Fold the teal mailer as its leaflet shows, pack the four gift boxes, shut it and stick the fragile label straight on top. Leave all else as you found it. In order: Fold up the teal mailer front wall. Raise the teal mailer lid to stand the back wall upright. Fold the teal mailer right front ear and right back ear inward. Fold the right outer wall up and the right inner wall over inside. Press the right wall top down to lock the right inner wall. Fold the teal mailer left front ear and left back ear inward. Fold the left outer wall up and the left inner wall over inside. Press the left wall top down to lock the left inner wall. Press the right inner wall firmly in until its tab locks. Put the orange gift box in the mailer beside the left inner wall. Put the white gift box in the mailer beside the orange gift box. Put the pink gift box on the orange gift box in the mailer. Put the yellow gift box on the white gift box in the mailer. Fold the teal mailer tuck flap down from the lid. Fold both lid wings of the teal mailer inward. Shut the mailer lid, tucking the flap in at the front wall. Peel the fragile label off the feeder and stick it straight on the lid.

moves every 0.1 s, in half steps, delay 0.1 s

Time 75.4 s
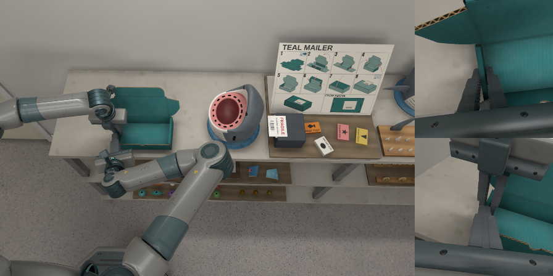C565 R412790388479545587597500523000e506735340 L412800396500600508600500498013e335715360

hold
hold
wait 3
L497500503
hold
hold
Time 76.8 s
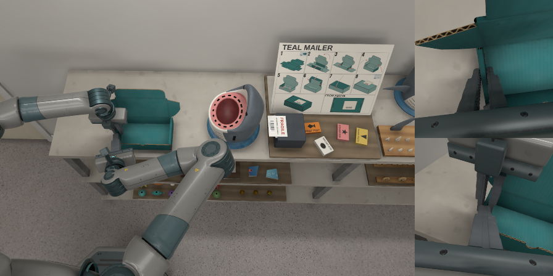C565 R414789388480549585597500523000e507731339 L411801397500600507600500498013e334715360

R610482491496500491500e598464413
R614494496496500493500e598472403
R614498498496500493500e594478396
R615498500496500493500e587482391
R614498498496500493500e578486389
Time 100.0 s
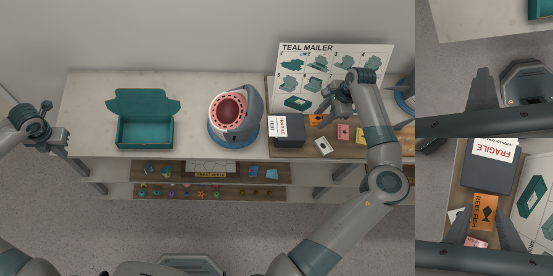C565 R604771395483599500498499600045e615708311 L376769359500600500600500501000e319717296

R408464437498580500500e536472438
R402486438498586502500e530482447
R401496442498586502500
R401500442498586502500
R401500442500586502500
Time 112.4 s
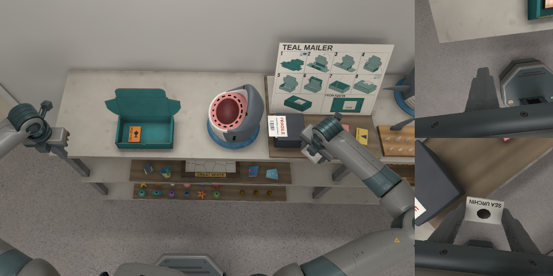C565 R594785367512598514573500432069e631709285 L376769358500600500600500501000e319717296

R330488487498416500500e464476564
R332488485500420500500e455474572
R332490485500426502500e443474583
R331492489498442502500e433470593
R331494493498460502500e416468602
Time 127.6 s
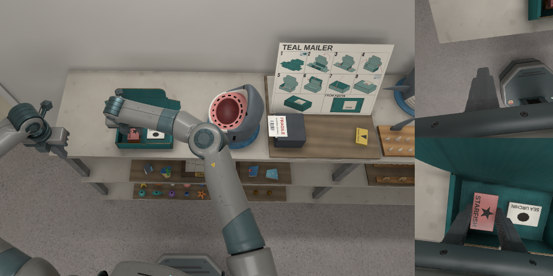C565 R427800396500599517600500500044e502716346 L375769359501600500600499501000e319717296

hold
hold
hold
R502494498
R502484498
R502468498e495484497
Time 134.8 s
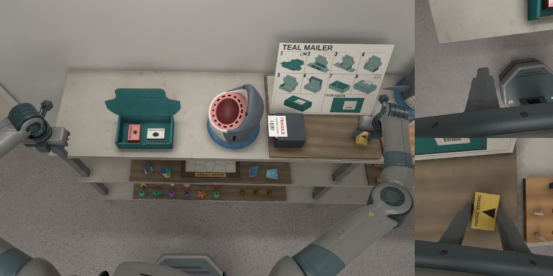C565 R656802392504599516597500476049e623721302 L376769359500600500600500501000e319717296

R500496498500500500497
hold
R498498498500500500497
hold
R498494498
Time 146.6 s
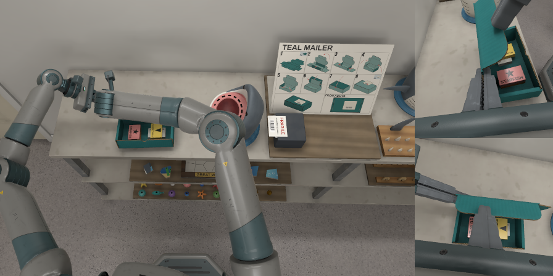C565 R431758403500586550600500500000e510685340 L420775412577564501502499400002e348740328

R498542513
R502518510
hold
hold
hold
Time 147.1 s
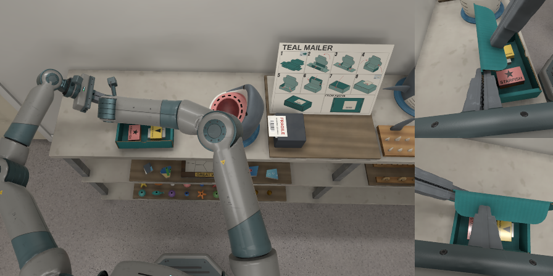C565 R431767404500587550600500500000e509689342 L420775411577564500501500400002e348739328

hold
R513478485500488498500
R525456471500474498500
R539442462497454496500e587460499
R549444462495440497500e608468501
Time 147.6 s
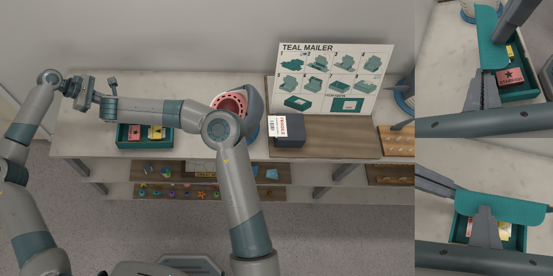C565 R432763402497587550600499507000e513687342 L420775411577564500500500400002e348739328

R557450468495432495500
R564456475495428495538 L504500499502500500524
R571468488495428495500
R574480502493428495500 L500500498500500502500
R575494516493428495500 L492498500500500510500
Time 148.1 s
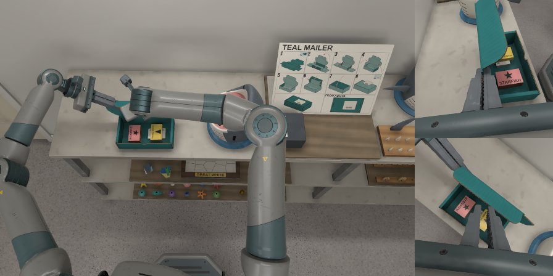C565 R444753396478589540584497554028e540683342 L420775411577564500500500400002e348739328

R574504524495428495500e577560509 L482498500500500522500
R575510526495428495500e563562508 L473498497500500531500
R575510526495426497500e543562510 L471494498501500535500
R575510526495426497500 L471492498500500533500
R573512528497430496500 L471494498500500533500
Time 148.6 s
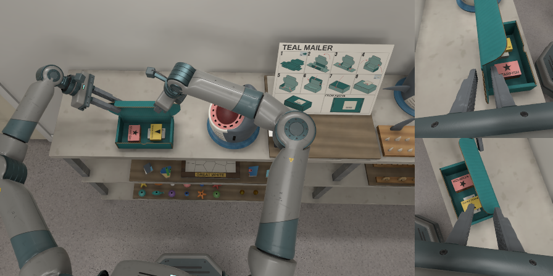C565 R461754401464592519543498590038e558695344 L416775411567575500500500400026e348734329

R567522531497440496500 L471494498500500533500
R556534534497454496500 L469492498500500533500
R529550531499472496500 L469492498500500533500
R501564526 L471492498500500531500e519462513
R480574514 L481494498500500522500
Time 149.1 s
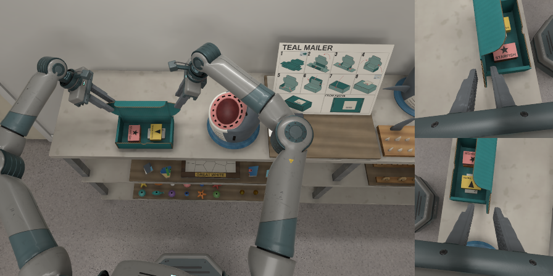C565 R474760409462593500502501600038e558707346 L409774411546589500500500400026e350726331

R477574507e474542511
R482550500e483526505
R494524499502500502462 L502498498500500500474
hold
R504498497500500500500
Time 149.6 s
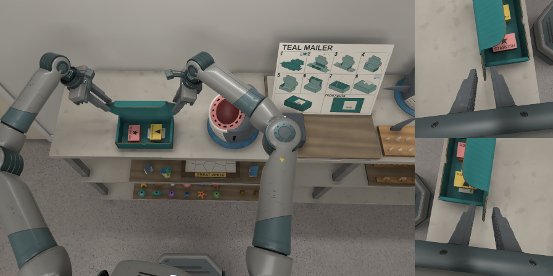C565 R470773411463593500500500600017e554713348 L407773411538593500500500400021e351722332

hold
hold
hold
R500498492500526500500 L502496491500476500500
R501498484500550500500 L503496483500450500500
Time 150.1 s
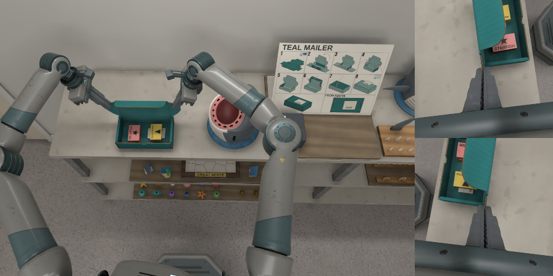C565 R470773411463593500500500600002e554714348 L407773411538593500500500400002e351722332

R498498478500568500500 L506496478500432500500
R495498476500572500500e524464489 L507498476500428500500
R494498479500574500500e510456490 L508498480500426500500
R492498481500574500500e493452493 L511498482500426500500
R490498482498574500500e481456496 L513498483498426500500
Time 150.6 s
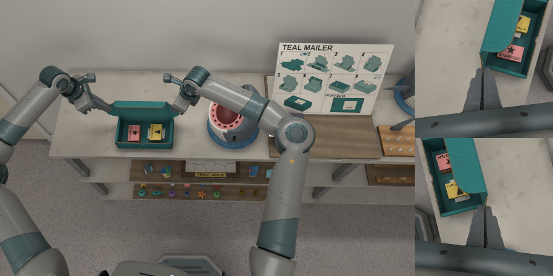C565 R469773407467593518545499589002e561707345 L407773407534593517545501411002e341722323

R489498484498574500500 L515498483498426498500
R487498486498574500500 L517498484498426498500
R487498486498574500500 L518498486498426498500e510482508
R485498489498574500500 L518498488498426498500
R484498491498574500500 L521498492500426500500
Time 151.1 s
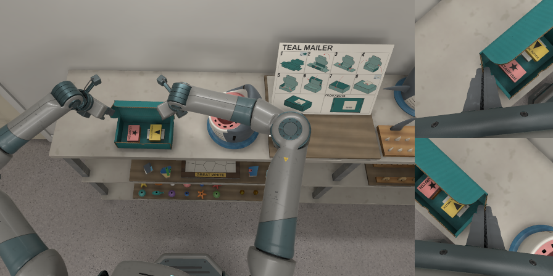C565 R466773404481593533586500550002e555697345 L410773404519593533586500450002e339719321

R484500493500574500500e417478504 L521498494500426500500
R484500493502570500500e419482502 L519498492504430499500
R491506484519550502500e446476496 L513504485520452496500
R496512472537524503500 L507512474538476496500
R503520463553506500500 L501520463553494498500
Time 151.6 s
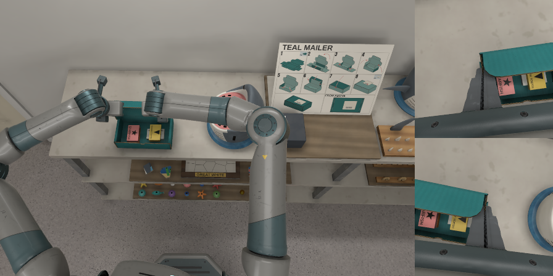C565 R463774403501591541600500499002e539690345 L414774403499591541600500501002e345716326

R504526458559502500500 L500524459561500500500
R503532463563502500500 L501528463563500500500
R504534467562502502500 L500530467563500500500e473578467
R502538471559500500500 L500534471561500500500e480586471
R503540475559500500500 L501534475559500500500
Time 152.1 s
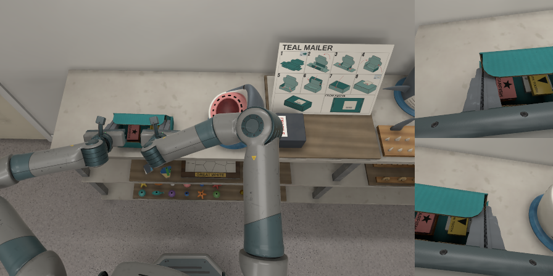C565 R462779395502563577600501497002e533690345 L414779395499563577600498503002e335729317

R504538479553500502500e433602520 L502534479555500499500
R503534483545500501500e453608518 L500530482547500499500
R504522487529500502500e474580511 L502520487529500500500
Re493546505
R503504495
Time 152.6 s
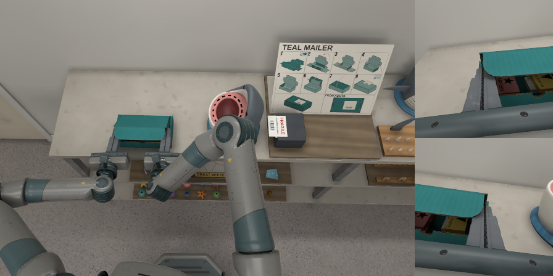C565 R462786392502528596600502498002e519709349 L414786391499528596600497501002e333748312

hold
L502498500500500500500
L502498500
hold
L502498500500500500512
hold
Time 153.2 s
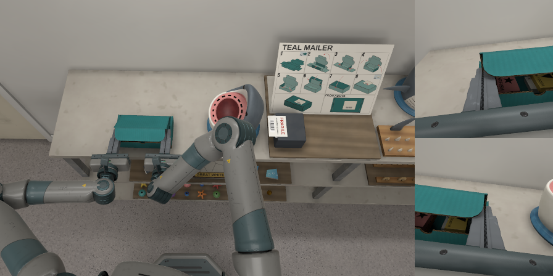C565 R462786391502527596600502497002e519710349 L414786391500527596600497501002e333749312

hold
hold
L502496491
L503486463
L497478435e487496484
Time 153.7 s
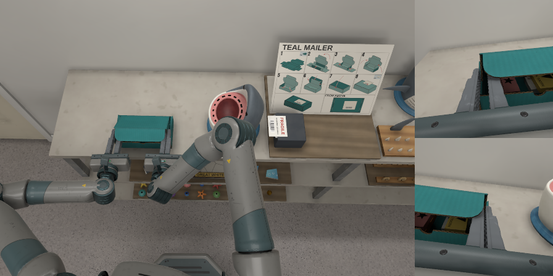C565 R462786391502527596600503498002e519710349 L414786391500527596600497501014e333749312

L475470444
L450466473498502502500
L439464500484518513500
L446460507470538524500
L466452505463548528500
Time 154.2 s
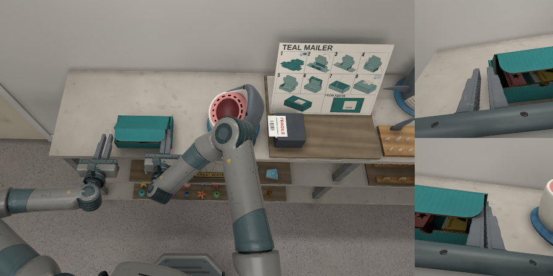C565 R462786391501527596600503498002e519710349 L406780384504533594600502495014e325743303

L488448500462548526500
Re504500501 L504444501464546525500e480406461
L511444502466544525500e493412483
L510444500466542523500
L518450498466544525540
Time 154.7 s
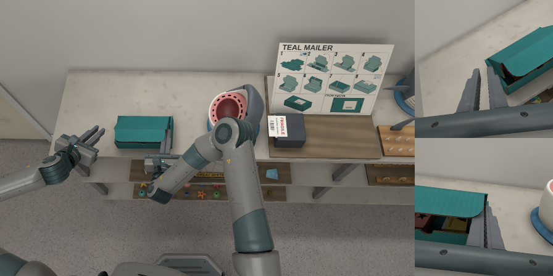C565 R462786391501527596600503498002e520710349 L403769385525560576590516458014e315720288

L533456502463546528540
L547466503461550530540
L566486503457554531527
L576506503456558533500
L582516502454560534500
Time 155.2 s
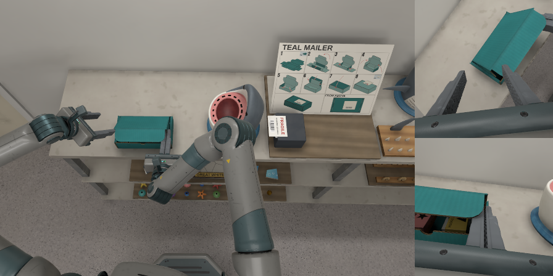C565 R462786391501527596600503498002e519710349 L412762386532584544564515425071e323704299

L582518502454560536500e630460631
L580518502454560536500e646470628
L576518503456558535500e661480623
L572520504456558535500e672498615
L564528504460554533500e669512599
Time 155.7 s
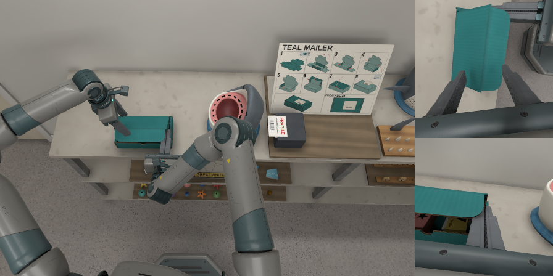C565 R462786391501527596600503498002e519710349 L429766387516599499521495402071e352695327

L549546502470540522500e631528572
L531560500484522513500
L512556498495510505500
R502502498498502500512 L502538498
L500520498500500500500
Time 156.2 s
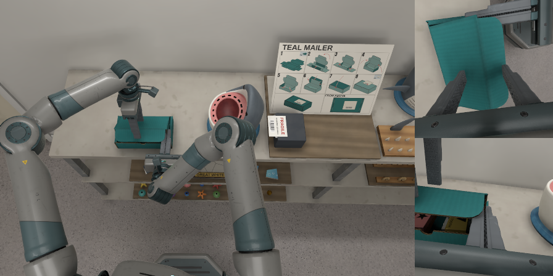C565 R462786391501527596600503498003e519710349 L437777388500598479499479402071e377699342

hold
R504498499500500500500
R502496487
R501486453
R511472424e491490498
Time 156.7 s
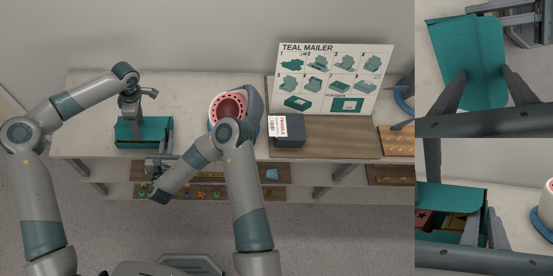C565 R463786390502527596600503497014e519711349 L437779388500598479499479402071e377701342

R546460425e522476500
R569458449e547466501 L502502500504500501500
R560472474 L502508500518500500500
R533486489 L502510500527500501496
L500506498522500500500
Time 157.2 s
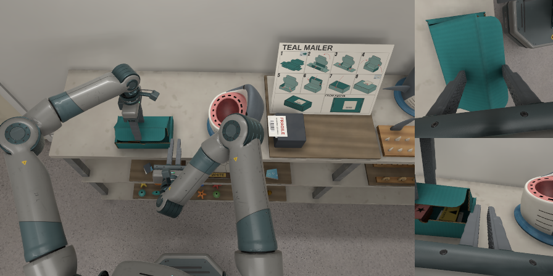C565 R472780378501528596600503498014e524706349 L437780388500599485499485401068e376700342

L500502498
hold
hold
hold
hold
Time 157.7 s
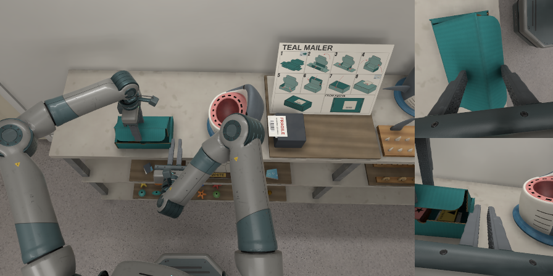C565 R472779378502527596600503497014e524706349 L437780388500600492499492400067e372699340

R509494523477492509486 L502502500508500500500
R514488548453484520500e655424481 L502504500516500499495
R519482564438478527500e703416465 L504504499516500499500
R513480563435476529500e712460458 L505502497510500500500
R502486563436476529500e688508460
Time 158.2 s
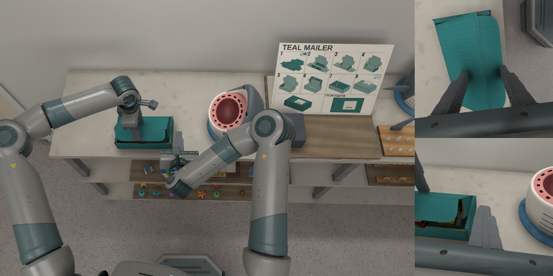C565 R474779386490552585599513504000e544697346 L437781389501600499499499400062e370698339

R492494563436476529500e638520466
R482500563440476528500 L500500500
R475500558445478529500e541520490
R472500555448480527500e521548504
R473504550452482526500e505584517
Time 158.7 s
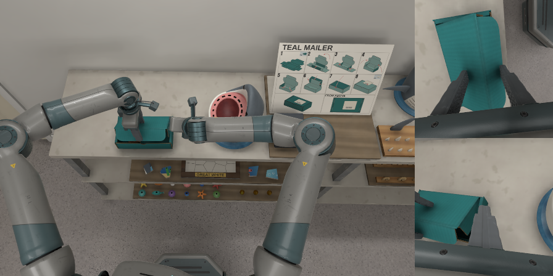C565 R472779400465580550593535508000e571697340 L437781389500600500499500400062e370698338

R471506549452482524500e489612525
R471508547450482524500e460620533
R464512544450482524500e429608535
R451522540457484521500
R436532537469486516500
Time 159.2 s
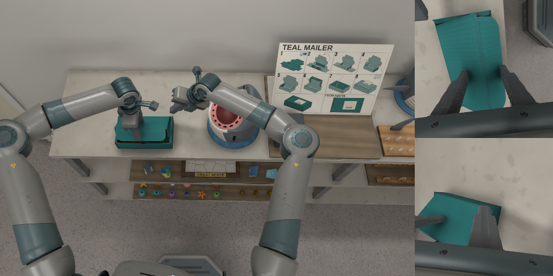C565 R465781411446584511584554502000e566718345 L437781389500600500499500400062e369698338

R426542529484492509500
R421548524
R422552518
R424552509
R433550491e437526500
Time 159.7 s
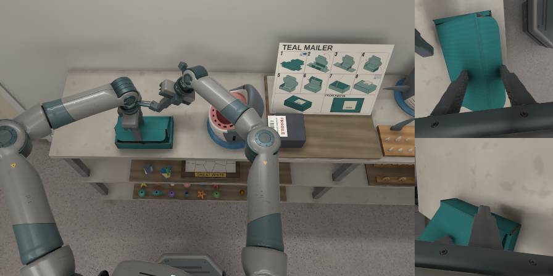C565 R449791418441581499581559500000e542731350 L437781389500600500499500400062e370698338

R446544476 L500502500504500501500e502498500
R469526478 L498506502515500501500e495490495
L498510502527500501494
L501512504531500500500
L500512502529500500490
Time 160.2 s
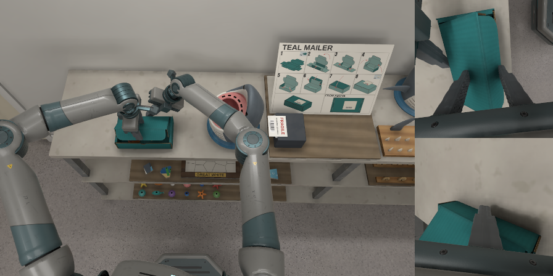C565 R440799415442581500581558500000e535734350 L437782389500600510500510400056e368696337

L503508504524500499490
L502510502518500498495
L502512500512500500500
L503516493
L502520491498500500500
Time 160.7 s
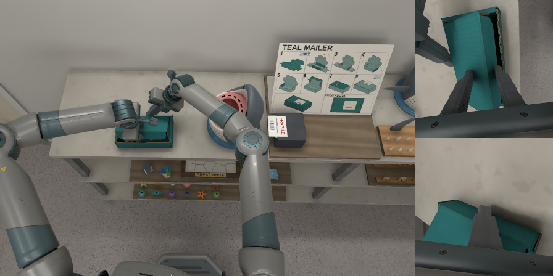C565 R440799415442581500581558500000e535734350 L437784390501597525500525403043e364695335

L502522489494500499500
hold
hold
L502504498496502501500
hold
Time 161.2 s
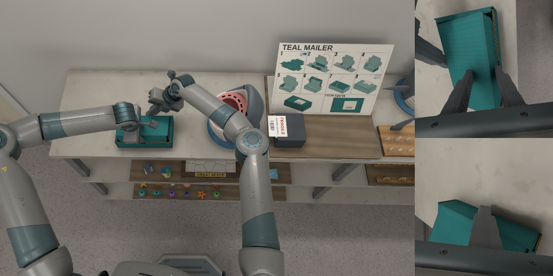C565 R439799415442581500581558500000e535735350 L437787388501597524500524403044e364697335

hold
hold
L502508487494500499520
R502496500 L502514479490500500500
R504488511 L502518479486500501500
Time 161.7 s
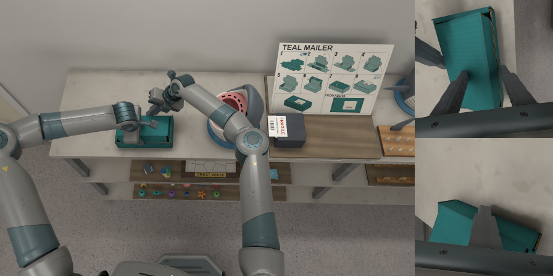C565 R440799415442581500581558500000e535735350 L437788387501598522500522402064e364697335

R510472520 L502520481484500501500
R528438517505504485500 L502522487482500500500
R544414505511508471500 L500522492482500500500
R538424498511508473500 L501516494
R524460495507504486500 L501512496
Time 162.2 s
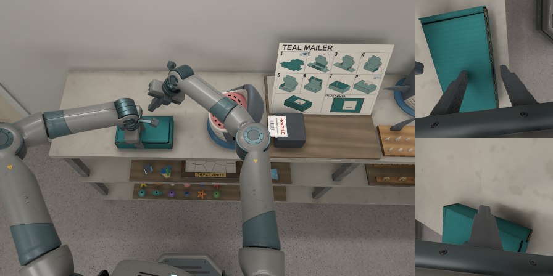C565 R444788418450587505587550500000e534727351 L437792385501599511500511401064e365700337

hold
L502502498
L502466498e505478497
L498430498498498498460
L483418507496488493460
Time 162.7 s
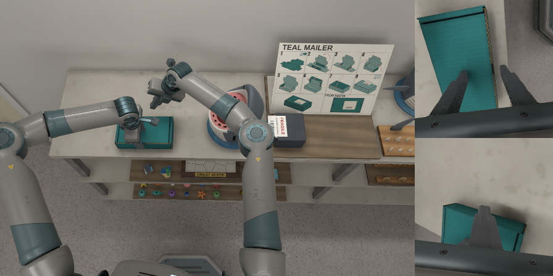C565 R446786418453588507588547500000e536721351 L437790385501600509500509400064e366701337

R506490489501500496500 L466434515495476485460
R523468461503500475500 L454450525494466479466
R549446427507502452500e502392489 L451456528495464476500
R582442402508502449500e535378483 L451456528495464476500
R610456388506502458500e573398475 L463458520495464475500
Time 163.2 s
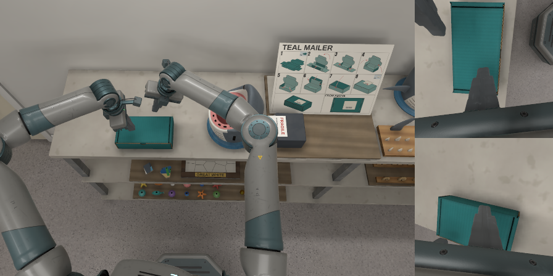C565 R451780410469595510595531501000e537713350 L429777390512599507521504402000e357697331

R626476385502502471500e600424470 L523472493489458465500
R630486386500500480500e609440466 L593486463483452456500e482524493
R628490387500500482500 L637496440478448449500e490526500
R628488387501500484500 L652496433477448445500e493532504
R626488387499500484500 L651496431477448445500e493534504
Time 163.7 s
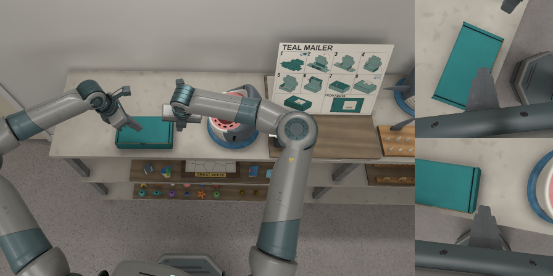C565 R477775386489598514599511500000e559693343 L441773385539592505552483416000e350700327

R629488391499500484500 L651494431477448445526e497534507
R633492408499500486500 L647494438477450445500e506526511
R635494428500500488500 L640494444479452447500
R619496454 L618494456483460456500e533488520
R595496473 L594496469487470466500e541472522
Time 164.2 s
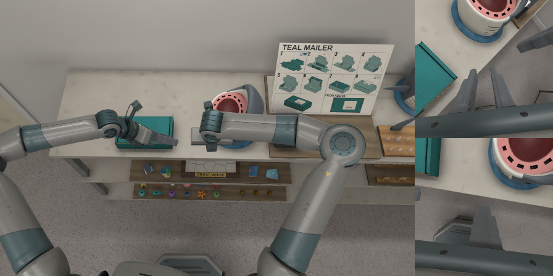C565 R506773366498599515600502500000e583686330 L473772372569571513565447446026e350705329

R575498487 L575498479488476472500e544480524
R566500493 L566500483489480476500e529520525
R564500495 L564502481489480478500e513578526
R573498498500500498500 L571500488491478475500
R584496500 L580500494488472470500
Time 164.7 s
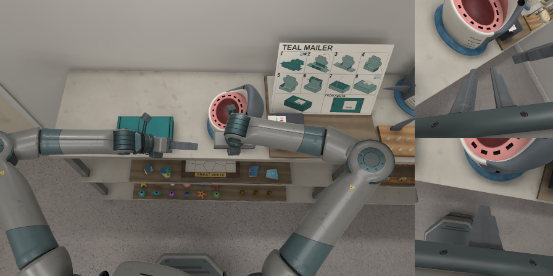C565 R523773363499599514600501500000e598688320 L490772368579558521561430463026e358705334

R592498500 L586500501487468468500
R596498503500498498500e561520447 L592500502487466466500
R603498514500494498500e558522445 L600500502486464462500
R607496525502490500500e555528446 L607500505485462458500
R613496545502484500500e547530452 L617502505483456455500
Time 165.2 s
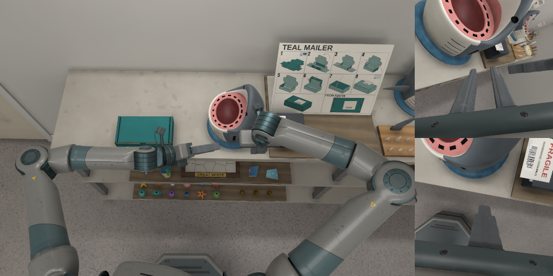C565 R544772365499599514600500503000e612692308 L511773368584541536548414485026e367744339

R619496564502476500500 L628504507482452451500
R621496584504468499500 L633508514482454453500e688700440
R621498596504464499500 L634518528486460460500e689656434
R613510604506466499500 L628528548490472471500e667596446
R599532609506472499500 L618542568495484485500e637544469
